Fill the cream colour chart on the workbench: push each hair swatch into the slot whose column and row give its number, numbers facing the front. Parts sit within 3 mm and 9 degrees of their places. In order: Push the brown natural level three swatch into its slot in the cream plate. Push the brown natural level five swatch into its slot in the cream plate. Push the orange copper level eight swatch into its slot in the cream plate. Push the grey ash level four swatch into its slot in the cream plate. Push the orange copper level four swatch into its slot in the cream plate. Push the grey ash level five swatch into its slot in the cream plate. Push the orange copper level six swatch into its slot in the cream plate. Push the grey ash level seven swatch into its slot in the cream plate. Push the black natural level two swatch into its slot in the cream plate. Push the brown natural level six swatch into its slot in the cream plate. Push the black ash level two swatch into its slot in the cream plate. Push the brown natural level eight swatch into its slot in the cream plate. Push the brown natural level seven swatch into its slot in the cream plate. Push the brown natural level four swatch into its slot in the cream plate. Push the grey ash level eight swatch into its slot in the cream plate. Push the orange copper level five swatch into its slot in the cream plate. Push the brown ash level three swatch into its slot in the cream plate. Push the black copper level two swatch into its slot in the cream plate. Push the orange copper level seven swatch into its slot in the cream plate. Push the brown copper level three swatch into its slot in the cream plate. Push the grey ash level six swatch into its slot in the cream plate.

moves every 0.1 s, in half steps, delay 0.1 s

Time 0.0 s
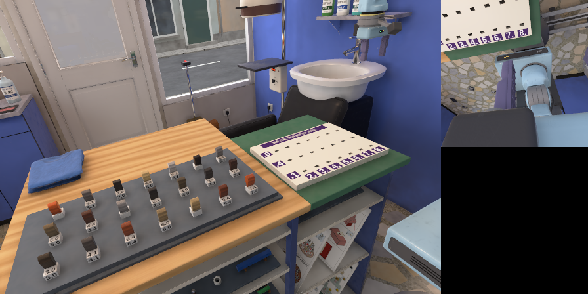C528 R607547460500600500591500542072e648495389

hold
B500503503
B500509510
B500518519
B500528528
B501537537
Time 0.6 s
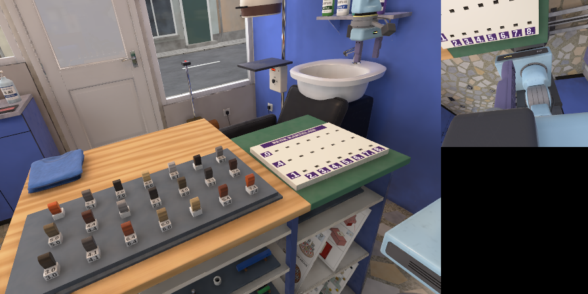C528 R596547454500600500588500547072e640495385

B502545546
B504551553
B507557558
B510562562
B513565565
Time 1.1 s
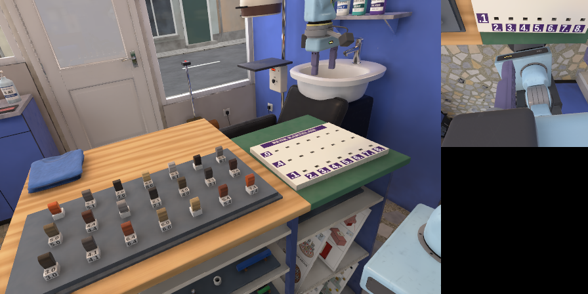C528 R550547426500600500577500564072e608495368

B517566568
B521564567
B523563567
B525559564
B526553560
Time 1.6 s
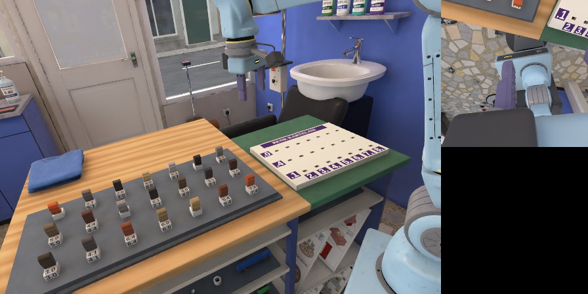C528 R498547387501600500558500581072e568495345

B525545553
B524539547
B521532539
B518524531
B509511522
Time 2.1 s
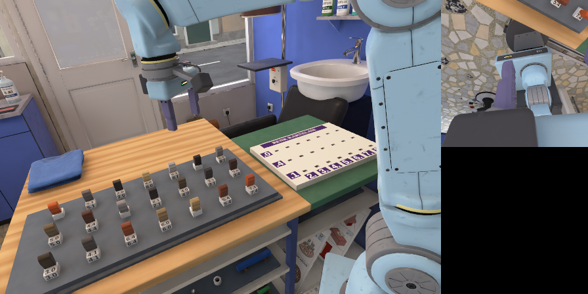C528 R468547359501600500543500590072e544495330

B501502513
hold
hold
hold
hold
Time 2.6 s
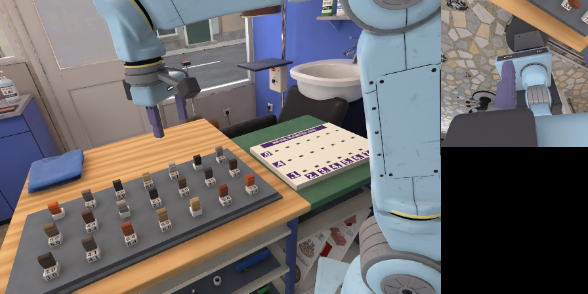C528 R467547356501600500541500591072e543495328

hold
hold
R500494500
R500482500e500482500
R500468500e500464500
R500456500e500456500
